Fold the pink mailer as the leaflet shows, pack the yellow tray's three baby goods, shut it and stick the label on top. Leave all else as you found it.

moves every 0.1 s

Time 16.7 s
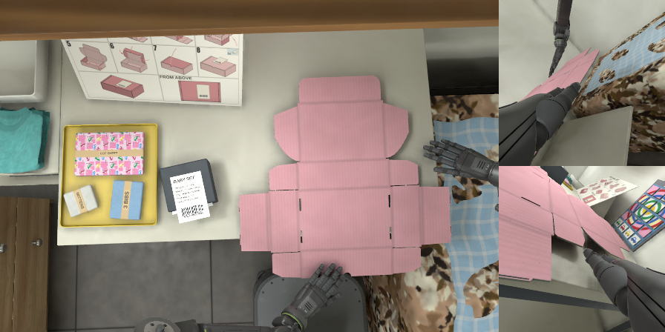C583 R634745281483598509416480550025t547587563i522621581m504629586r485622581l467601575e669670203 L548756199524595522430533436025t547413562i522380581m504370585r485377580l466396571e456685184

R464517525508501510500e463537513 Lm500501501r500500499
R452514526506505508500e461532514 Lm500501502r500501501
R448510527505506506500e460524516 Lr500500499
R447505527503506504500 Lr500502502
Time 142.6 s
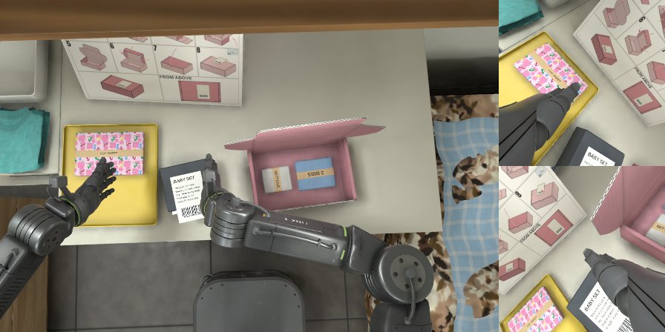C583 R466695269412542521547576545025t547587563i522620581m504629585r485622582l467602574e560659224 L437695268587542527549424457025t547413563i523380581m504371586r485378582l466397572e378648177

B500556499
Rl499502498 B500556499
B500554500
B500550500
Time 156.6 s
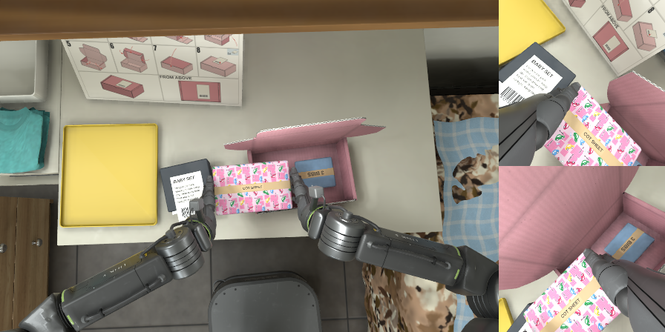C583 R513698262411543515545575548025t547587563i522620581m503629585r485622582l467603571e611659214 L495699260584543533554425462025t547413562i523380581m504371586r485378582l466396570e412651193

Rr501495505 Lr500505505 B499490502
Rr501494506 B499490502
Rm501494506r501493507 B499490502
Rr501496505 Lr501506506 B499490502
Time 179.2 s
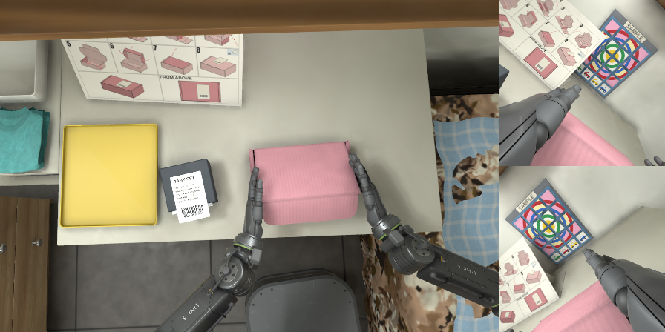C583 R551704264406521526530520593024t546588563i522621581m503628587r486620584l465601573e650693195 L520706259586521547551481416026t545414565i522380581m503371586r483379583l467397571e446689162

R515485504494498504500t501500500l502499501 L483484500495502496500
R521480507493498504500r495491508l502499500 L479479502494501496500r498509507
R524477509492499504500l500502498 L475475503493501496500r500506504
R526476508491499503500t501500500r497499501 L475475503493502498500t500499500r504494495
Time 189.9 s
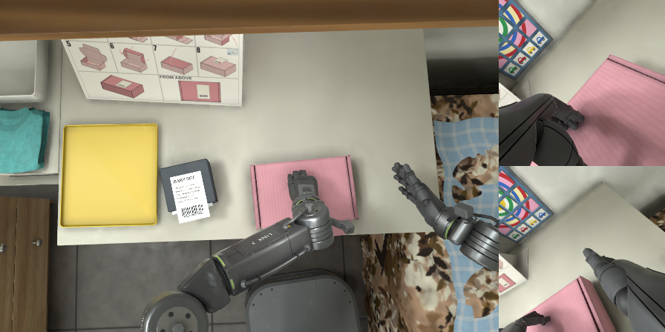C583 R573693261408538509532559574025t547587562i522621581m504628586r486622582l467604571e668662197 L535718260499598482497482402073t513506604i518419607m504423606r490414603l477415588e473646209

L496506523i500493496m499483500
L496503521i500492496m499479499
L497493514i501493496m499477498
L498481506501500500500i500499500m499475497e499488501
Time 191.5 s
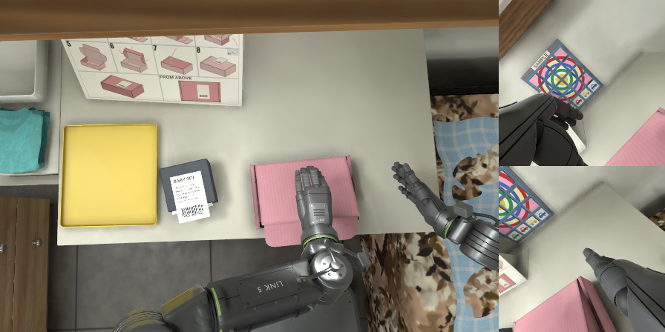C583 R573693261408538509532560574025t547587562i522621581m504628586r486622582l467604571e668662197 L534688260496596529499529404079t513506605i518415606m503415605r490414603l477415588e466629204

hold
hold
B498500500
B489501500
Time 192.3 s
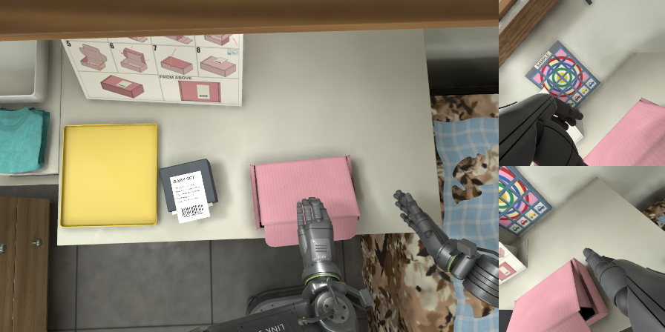C583 R574692242408538509532559574025t547587562i522621581m504628586r486622582l467604571e669662181 L535687241497596529499529404079t513506605i518415606m503415605r490414603l477415588e466629188

B451505501
B463504501
B479502500
hold
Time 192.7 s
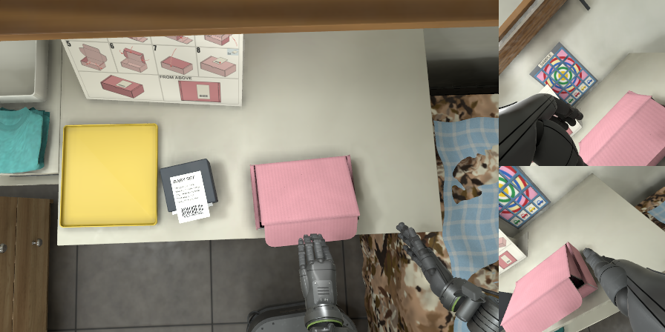C583 R574692228408538509532559574025t547587562i522621581m504628586r486622582l467604571e669662165 L535687227497595530500530404079t513506605i518415606m503415605r490414603l477415588e467630171

hold
hold
hold
hold
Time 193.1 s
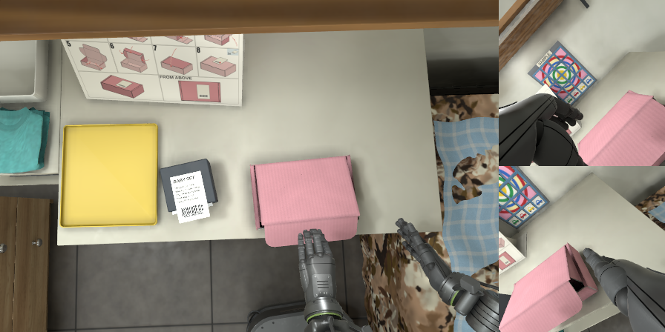C583 R574693230408538509532560574025t547587562i522621581m504628586r486622582l467604571e670662166 L535688229496596529500529404079t513506605i518415606m503415605r490414603l477415588e467630172

hold
hold
hold
hold
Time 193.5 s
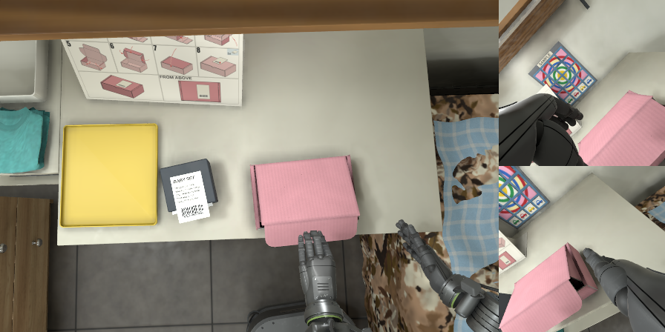C583 R574693229408538509532560574025t547587562i522621581m504628586r486622582l467604571e670662165 L535688228497596529500529404079t513506605i518415606m503415605r490414603l477415588e467630172

hold
hold
L499509501506503499500t500504499i500496499m500495500r500496500l500497498
L498519504512506498500
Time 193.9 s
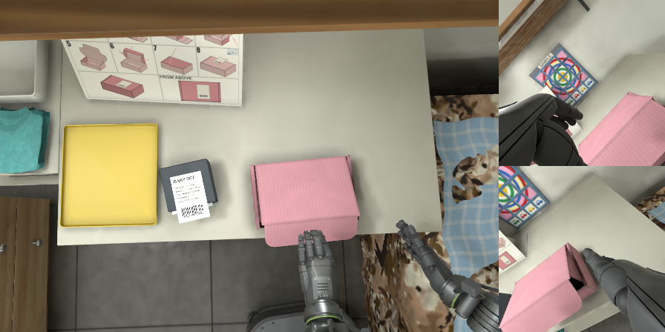C583 R574693229408538509532560574025t547587562i522621581m504628586r486622582l467604571e670662165 L535689229498594533498533406081t513508604i518413605m503412605r490412603l477414587e467630172

L498527505516508497500t500504499
L498528505518508496500
L498529504518508496500l500501501e492534498
L498530503518508496500e494536496
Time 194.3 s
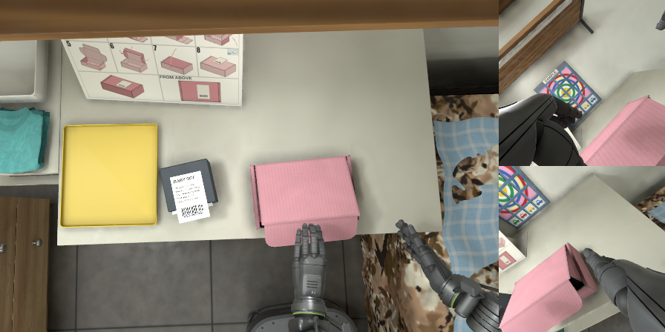C583 R574693229408538509532560574025t547587562i522621581m504628586r486622582l467604571e670662165 L535698232504587550492550414081t513510603i518412605m503410605r490410602l477412586e463642171

L499535502515506497500l499500500e498538497
L499538503513504497500e502538498
L498537510509502498500l500499499e507533500
L497529517506501499500e510524502
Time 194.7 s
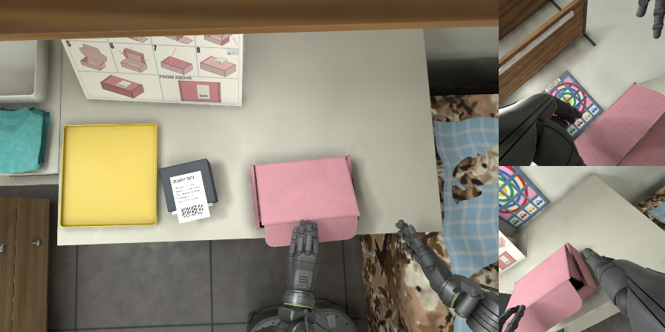C583 R574693229408538509532560574025t547587562i522621581m504628586r486622582l467604571e670662165 L535711234510577563489563424081t513511603i518412605m503410605r490410602l477415587e464655170

L497516522e509512503
L497504522499500500500e507500504
L498497522497500500500e506492505
L497495522495500501500
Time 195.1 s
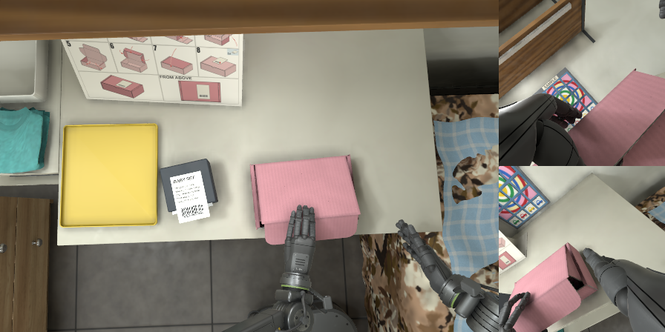C583 R574693229408538509532560574025t547587562i522621581m504628586r486622582l467604571e670662165 L534714243510578562488563423081t513511603i518412605m503410605r490410602l477415587e467657172

L497496523494500501500
L498497524492500501500
L498498524491500501500t500499500
L498498523492500502500
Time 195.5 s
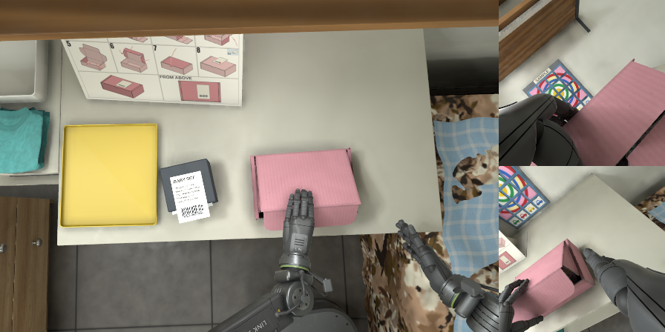C583 R574693229408538509532560574025t547587562i522621581m504628586r486622582l467604571e670662165 L533714252509584554487555417081t513512603i518412605m503410605r490410602l477415587e470653174

L499499515494500501500t499498500e510492506
Lt499498501e507494504
L499499501
Lt500498501
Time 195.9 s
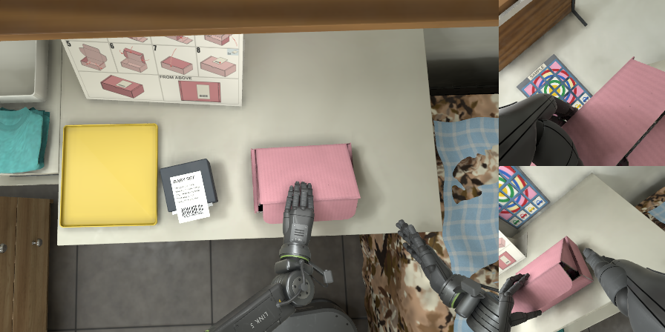C583 R574693229408538509532560574025t547587562i522621581m504628586r486622582l467604571e670662165 L533714255509586551487552415081t512512603i518411604m503410605r490410602l477415587e472651175

Lt500497501i500499500
hold
Li500499500
hold
R498499501499500501500 Li500501500
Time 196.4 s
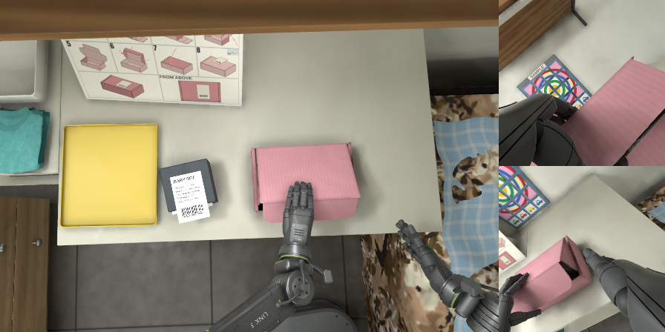C583 R574693229408538509532560574025t547587562i522621581m504628586r486622582l467604571e670662165 L533714255509586551487552415081t512510603i518410604m503410605r490410602l477415587e472651175

R494498514492503505500 Lt501498500
R488498528485505510500
R484498539480507514500 Lt501499500
R483499543478508515500
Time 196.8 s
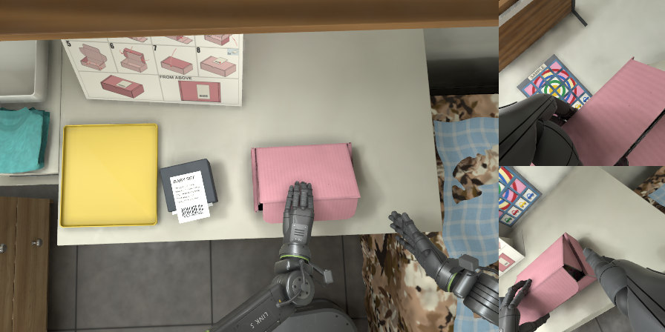C583 R571693237405530508528573562025t547587562i522621581m504628586r486622582l467604571e664664171 L533714255508586551487552415081t513509603i518412604m503410605r490410602l477414587e472651175

R483500544479508514500
R481504544482507512500 Lt500499500
R477511542488505508500 Lt500498500
R474516538
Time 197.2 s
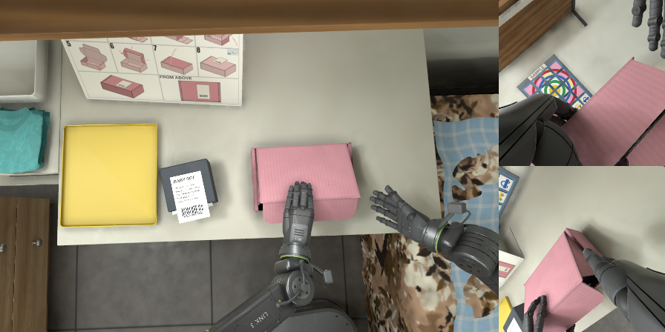C583 R565693251402518510521588543025t547587562i522621581m504628586r486622582l467604571e651668181 L533714255508586551487552415081t513509603i518412604m503410605r490410602l477414587e472651175

R480516525 Lt500498500
R489514511 Lt500497500i500499499
R496512502
R499512499 Lt500498501
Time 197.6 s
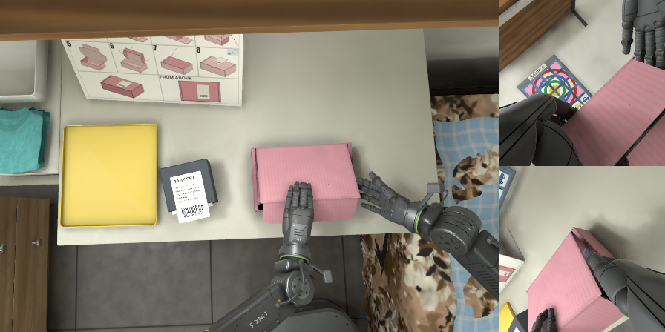C583 R559699260402517511520590540025t547587562i522621581m504628586r486622582l467604571e643671185 L533714255509586551487552415081t513507603i518412604m503410605r490410602l477414587e472651175

R499511500e496502502 Li500498499
R498511500500500500500
hold
hold
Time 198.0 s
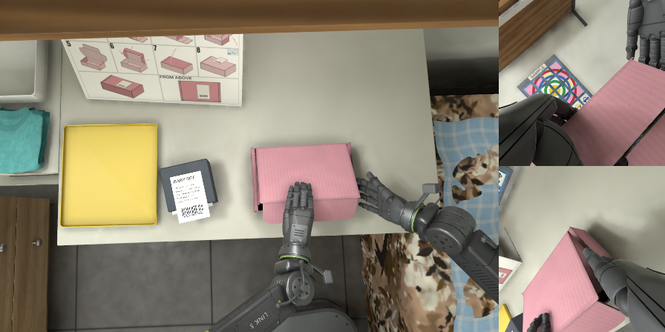C583 R558702260402517511520589540025t547587562i522621581m506627587r487621582l467604571e643671185 L533714254509586551487552415081t513507604i518411604m503410605r490410602l477413586e472651175

Rm498502498
R499503500m497502497r498501499 Lt500499500
Rm496503497r498501499
Rm496503496
Rr498502498
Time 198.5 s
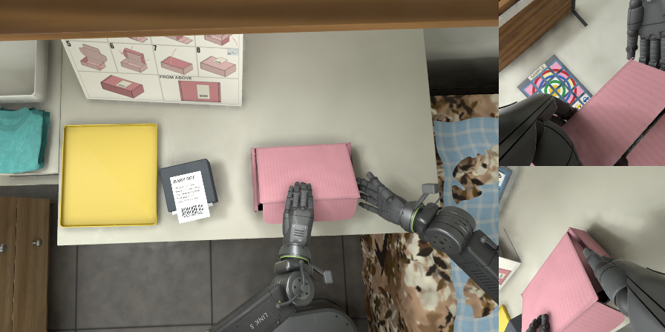C583 R558702260402518512521589540024t547587562i522621581m505627588r486621583l467604571e642671185 L533714254509586551487552415081t513507603i518411604m503410605r490410602l477413586e472651175

Rm496504495r498502498 Lt500499500
hold
Rm495505495r497502497
Rm495504495 Li501498498
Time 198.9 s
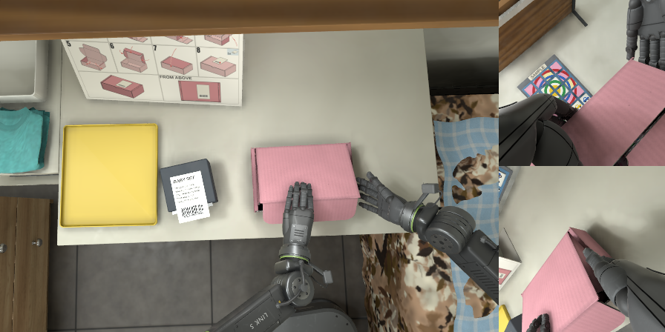C583 R558702260402518511521589540024t547587562i522621581m505627587r486621583l467604571e642671185 L533714254509586551487552415081t513507603i518411604m503410605r490410602l477413586e472651175

Rm495505494 Li501497498
Rm495504495r498502497
Rm495505494 Li500497498
Rr498502498 Li500497498
Rm495504495r498501499 Li500496498
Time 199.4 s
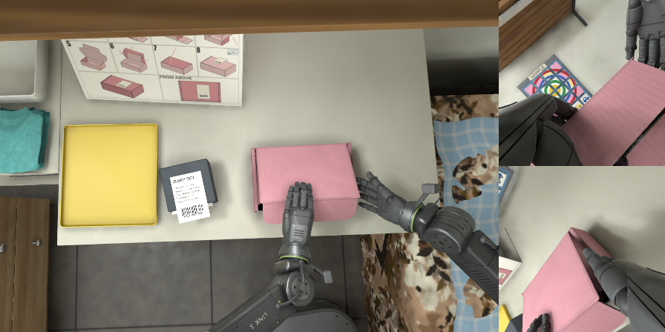C583 R558702260402518511521589541025t547587562i522621581m504628587r485622582l467604571e642671185 L533714254509586551487552415081t513507603i518411604m503410605r490410602l477413586e472651175

Rm495505493r498501499
Rr498502498
Rm495505492 Li500499500
Rm496504494 Li500501500
Rm498500499
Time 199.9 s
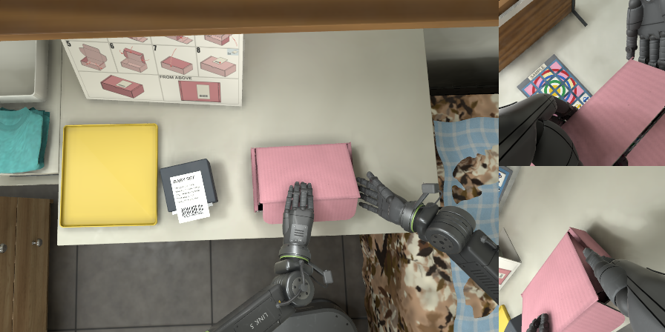C583 R558702260402518511521589540026t547587562i522621581m501630585r486621583l467604571e642671185 L533714255509586551487552415081t513507603i518410604m503410605r490410602l477413586e472651175

Rm499502495r497503496
Rm499500499
Rm500503494r497503495
Rm500500498r497504495 Li500501501
Rm500503494r497504494
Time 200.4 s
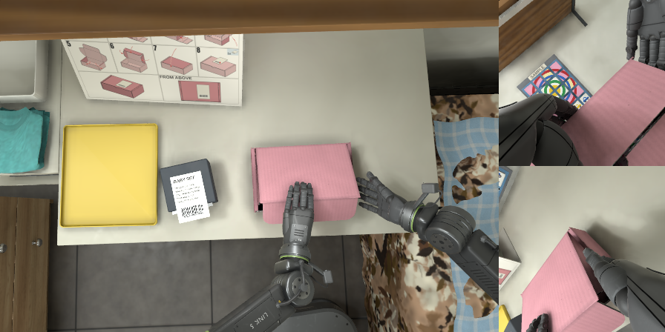C583 R558702260402518511521589540025t547587562i522621581m502629586r486620584l467604571e642671185 L533714255509586551487552415081t513507603i518410604m503410605r490410602l477413586e472651175

Rm500500498
Rm501503493r496504493 Li500501500
Rm501500497r496504493
Rm501502494r496504493
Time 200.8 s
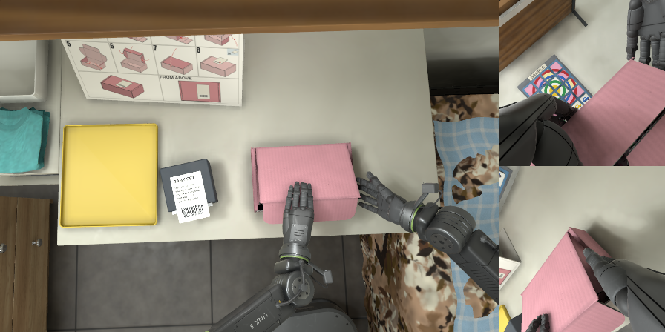C583 R558702260402518511521589540026t547587562i522621581m503630583r486620584l467604571e642671185 L533714255509586551487552415081t513507603i518412604m503410605r490410602l477413586e472651175

Rm501501498r496504492
Rm500499502 Li500499500
Rm500498504
Rm500498504r495506491
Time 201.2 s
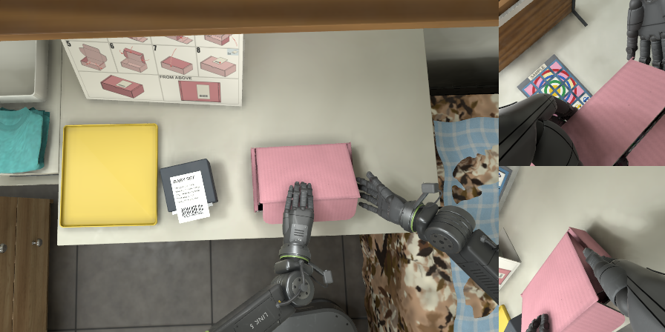C583 R558702260402518511521589540026t547587562i522621581m504629584r486620581l467604571e642671185 L533714255509586551487552415081t513507603i518411604m503410605r490410602l477413586e472651175

Rm500498504r495505494
Rm500499502
hold
Rm500499502r495504495
hold
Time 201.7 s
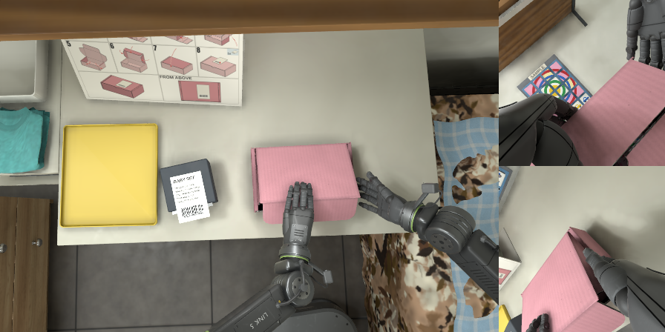C583 R558702260402518511521589540026t547587562i522621581m504630585r486621581l467604571e642671185 L533714255509586551487552415081t513507603i518411604m503410605r490410602l477413586e472651175

Rr495505496
Rm500497503
Rm500496504r494504495
Rm500497503r494504494
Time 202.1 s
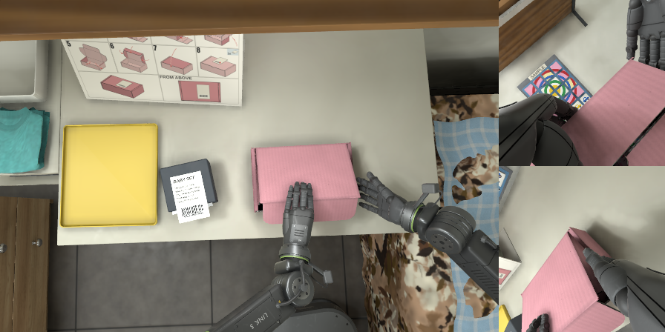C583 R558702260402518511521589540025t547587562i522621581m504629586r486621583l467604571e642671185 L533714255509586551487552415081t513507603i518411604m503410605r490410602l477413586e472651175

Rm500500499
Rm500500499r494505494
hold
Rm500499501r494505493
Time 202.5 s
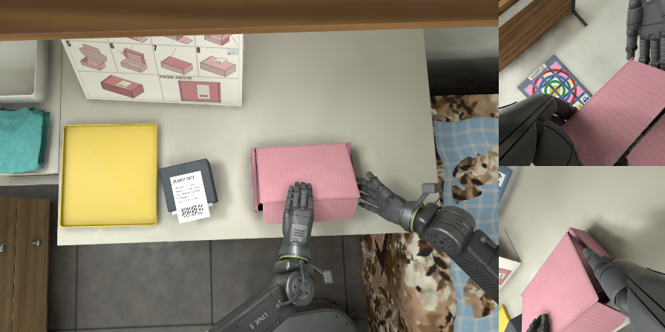C583 R558702260402518511521589540025t547587562i522621581m504629585r486621583l467604571e642671185 L533714255509586551487552415081t513507603i518411604m503410605r490410602l477413586e472651175

hold
hold
Rm500499502r494506492
hold
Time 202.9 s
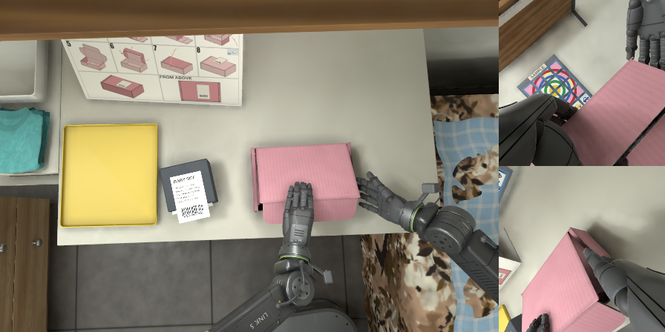C583 R558702260402518511521589540025t547587562i522621581m504629585r485621583l467604571e642671185 L533714255509586551487552415081t513507603i518411604m503410605r490410602l477413586e472651175

hold
Rr494506491
Rr494505493 L500500500i500501500
Rr494504494
hold
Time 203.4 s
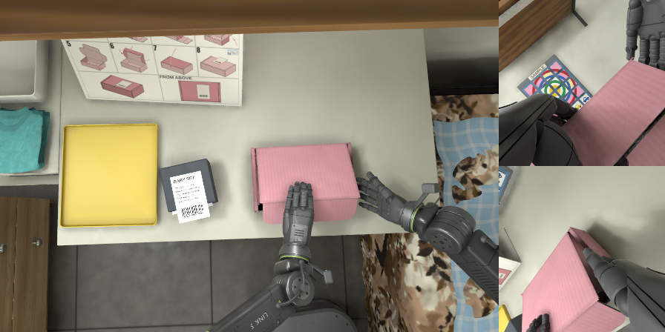C583 R558702260402518511521589540026t547587562i522621581m504629585r485621583l467604571e642671186 L533714255509586551487552415081t513507603i518412604m503410605r490410602l477413586e472651175

Rr494504493 L500500500502501500500t499499500
Rr494505492 L500499503506503499500
Rr494506490 L500498506509504498500
L499498510508504498500i501498499
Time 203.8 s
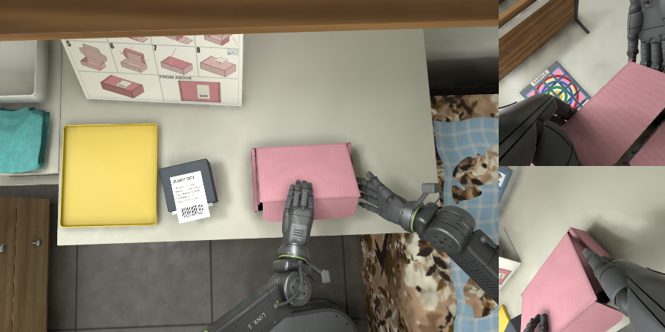C583 R558702260402518511521589540026t547587562i522621581m504629585r485621582l467604571e642671186 L533713256511581557485558420081t513507603i517414605m503410605r490410602l477413586e471653175

Rr493507490 L499499513503502499500t500499500i501497499
Rr493508489 L499501516499501501500i501496498
L500501517496500501500e514493507
Rr493507490 L500502517493500502500i500497499e516490508
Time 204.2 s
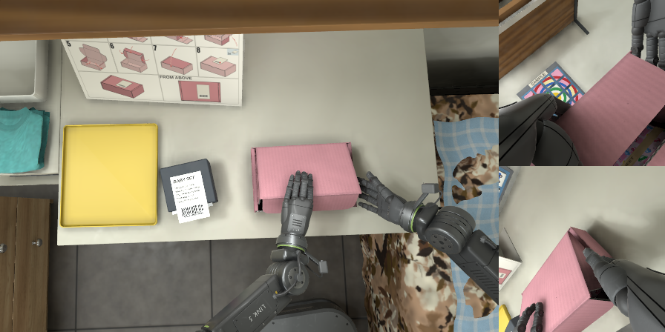C583 R558702260402518511521589540026t547587562i522621581m504630584r485622581l467604571e642671186 L533714262512582556484557419081t513507603i518413605m503410605r490410602l477413586e473654176

Rr493506491 L500501516493500501500i500498499e515490507
L500501510495500501500
Rm500497503
hold
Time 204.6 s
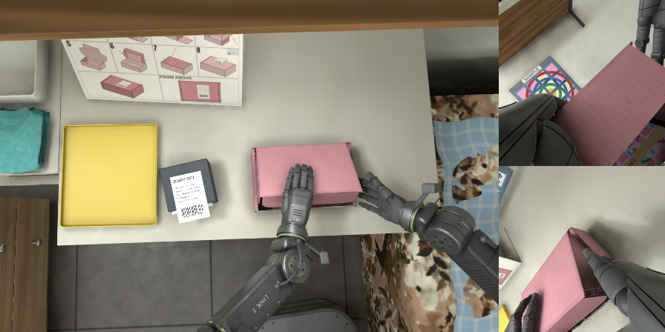C583 R558702260402518511521589540026t547587562i522621581m504630585r485621581l467604571e642671185 L533714265511585551483552416081t513507603i518411604m503410605r490410602l477413586e477651177

Rm500497503r493507491
hold
Rr493506492
hold
Rm500496504r493506491
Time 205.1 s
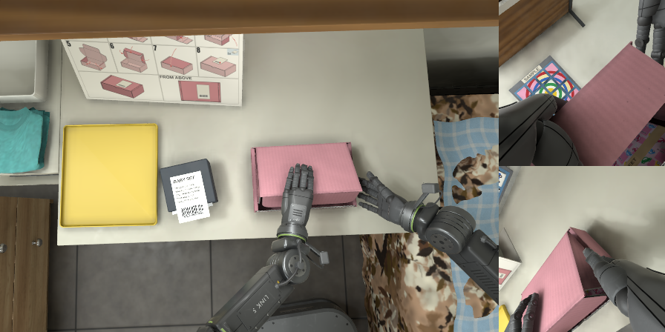C583 R558702260402518511521589540025t547587562i522621581m504629585r485621583l467604571e642671185 L533714265511585551483552416081t513507603i518411604m503410605r490410602l477413586e477651178

hold
hold
Rm500496505
hold
Rr493507490
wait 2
Rr493507488
hold
Rm500495505r493507489
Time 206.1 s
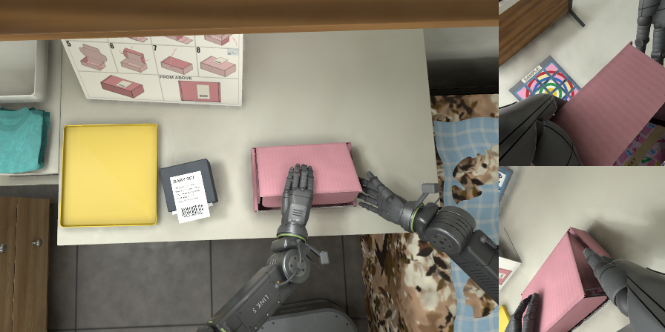C583 R558702260402518511521589540026t547587562i522621581m504629585r485621583l467604571e642671185 L533714265511585551483552416081t513507603i518411604m503410605r490410602l477413586e477651177

hold
hold
Rr493507488
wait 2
Rm500495506r493507488
Rr493507487
Rm500494506
Rm500495506r493507487
Rr493507486
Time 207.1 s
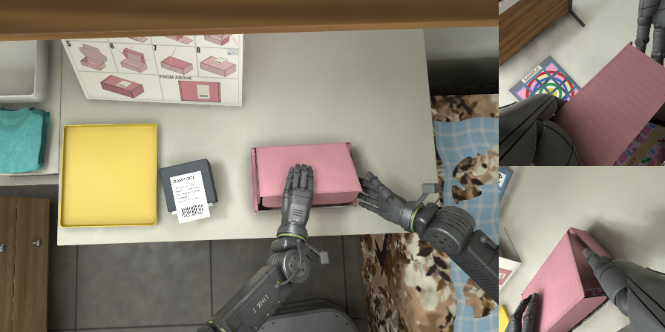C583 R558702260402518511521589540026t547587562i522621581m504629585r485621583l467604571e642671185 L533714265511585551483552416081t513507603i518411604m503410605r490410602l477413586e477651177

Rm500494506
Rm500495505r493507486
Rr493507486
Rm500494505r493507486
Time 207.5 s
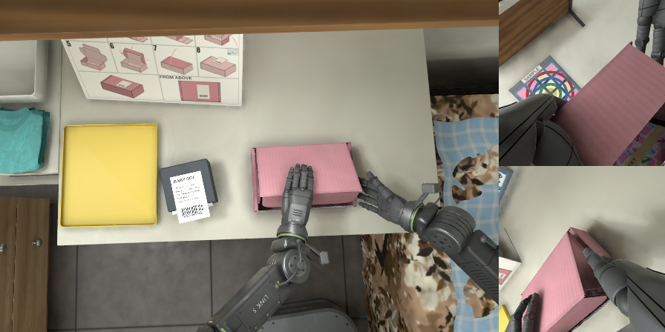C583 R558702260402518512521589540026t547587562i522621581m504630585r485621583l467604571e642671185 L533714265511585551483552416081t513507603i518411604m503410605r490410602l477413586e477651177

Rm500494506r493507486
Rr493507486
Rm500493507r493507486
Rr493507486
Rr493507486
Rm500493508r493507486
Rr493507486
Rr493507486
Rr493507486
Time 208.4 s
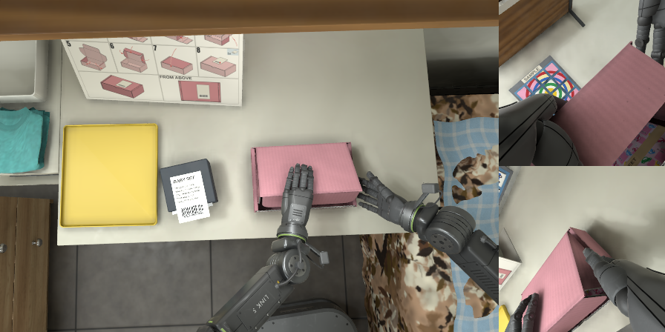C583 R558702260402518512521589540026t547587562i522621581m504629585r485621583l467604571e642671185 L533714265511585551483552416081t513507603i518411604m503410605r490410602l477413586e477651177

Rr493507486
Rr493507486
Rm501492508r493507486
Rr493507486
Rr493507486
Rr493507486
Rr493507486
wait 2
Rm500493507r493509484
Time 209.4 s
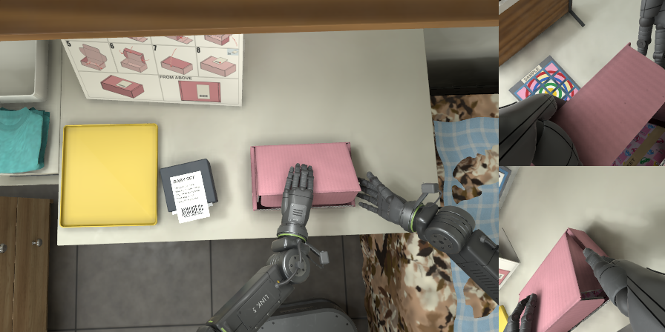C583 R558703260402518511521589540023t547587562i522621581m505625590r480626573l467604571e642671185 L533714265511586551483552416081t513507603i518411604m503410605r490410602l477413586e477651177

Rm499495504r503498506
Rm498498501r506495511
Rr506492513
Rm498498501r503496506
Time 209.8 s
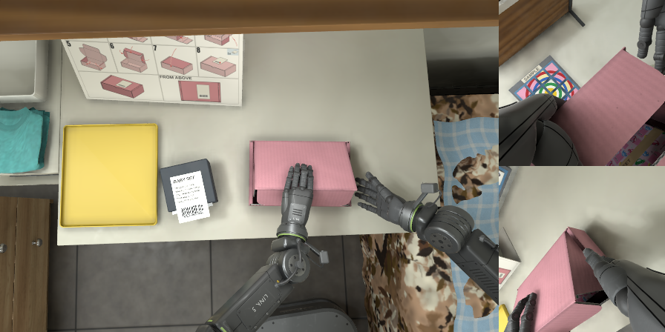C583 R558703260402517511520590540022t547587562i522621581m504622592r484623580l467604571e642671185 L533714265511585551483552416081t513507603i518410604m503410605r490410602l477413586e477651177

Rm500504497
Rm500505496
Rm500505496
Rm500504496 Lt501499500
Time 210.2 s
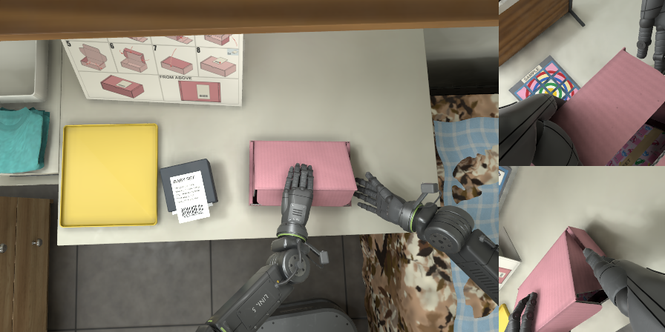C583 R558703260402516511520590540023t547587562i522621581m504624591r485622581l467604571e642671185 L533714265511585551483552416081t513507603i518410604m503410605r490410602l477413586e477651177

Rm500506493 Li499501500
Rm500507492
Li499503500
R500500499 Li500505501
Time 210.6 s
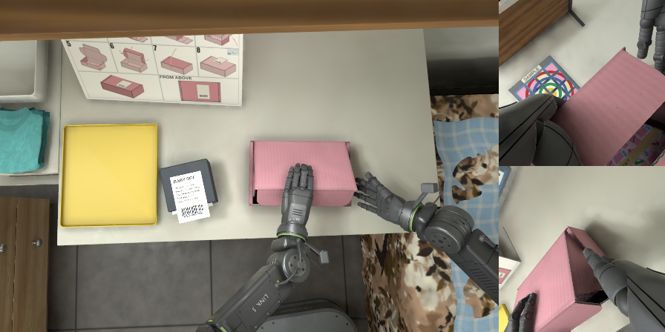C583 R558703260402517511520590540026t547587562i522621581m504630584r485622581l467604571e642671185 L533714265511586551483552416081t513506603i517411603m503410605r490410602l477413586e477651177

Rm500500501 Li500507502
Rm500499502 Li500509503
Li500510503
Rm500499500 Li500511503
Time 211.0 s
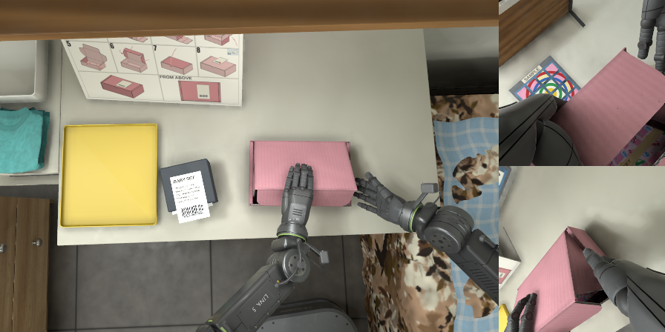C583 R558703260402517511520590540026t547587562i522621581m504629585r485622581l467604571e642671185 L533714265511585551483552416081t513507603i517413604m503410605r490410602l477413586e477651177

Rm500501499 Li500511503
Rm500499500
Rm500499501 Li500511502
Rm500499501 Li500511502
hold
hold
hold
hold
Lt499499500
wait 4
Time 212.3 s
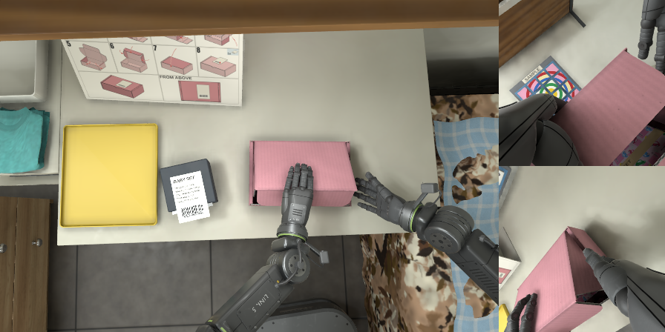C583 R558703260402517511520590540025t547587562i522621581m504629586r485622581l467604571e642671185 L533714265511585551483552417081t513507602i518414605m503410605r490410602l477413586e477651177

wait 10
Li501511502
hold
hold
Lt499499501i500511503
Li500512503
Lt498498501i500511502
hold
Li500510502
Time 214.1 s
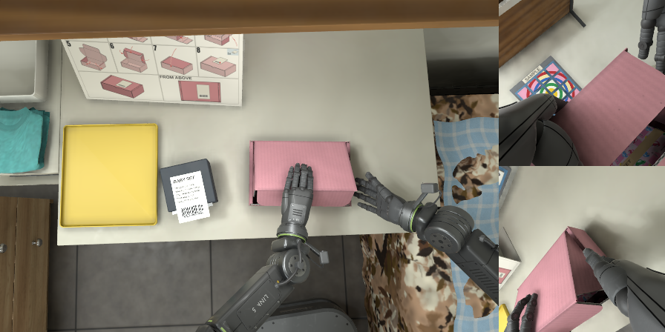C583 R558703260402517511520590540025t547587562i522621581m504629586r485622581l467604571e642671185 L533714265511585551484553417081t513510602i518414605m503410605r490410602l477413586e477651177

hold
hold
hold
hold
Lt499497500
hold
hold
Li499511502
hold
hold
hold
hold
Lt500499500
Li501510502
hold
Lt500499501
Li500511502
hold
hold
hold
hold
hold
Lt499497500
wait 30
Lt498499500
hold
hold
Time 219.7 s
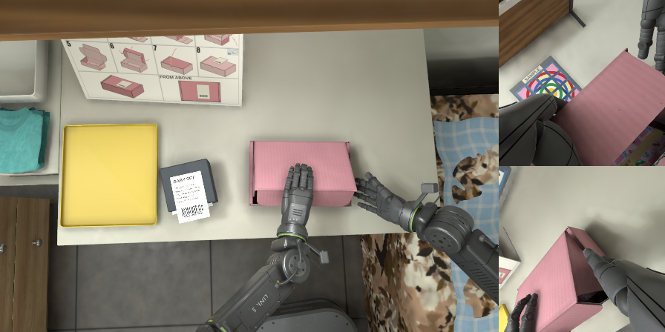C583 R558703260402517511520590540025t547587562i522621581m504629586r485622581l467604571e642671185 L533714265511585551483553417081t513508602i518414605m503410605r490410602l477413586e477651177

hold
Lt499498501
hold
hold
hold
hold
hold
hold
hold
hold
hold
hold
Lt500497500
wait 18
Li499511502
hold
hold
hold
hold
hold
hold
Li500511502
hold
hold
hold
hold
Li501511502
Li501511503
hold
Li500510502
